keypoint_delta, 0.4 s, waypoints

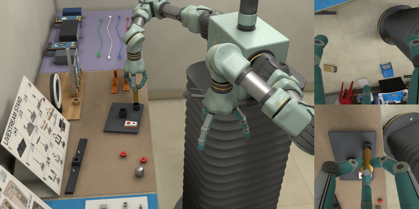R -106 1024 1551, -1 100 0, 81 1 -58, 15, tips 0 -16 145, 14 8 145, -13 7 144. L 165 770 935, 0 100 0, -35 0 94, 142, tips 0 82 147, 71 -41 147, -71 -41 147. Base. Camera 1959, -1 59 81, 100 1 0

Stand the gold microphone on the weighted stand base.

R501507500494501504506501496t500527482i467479471m532483473 L500500500499500500499500500 B500500500
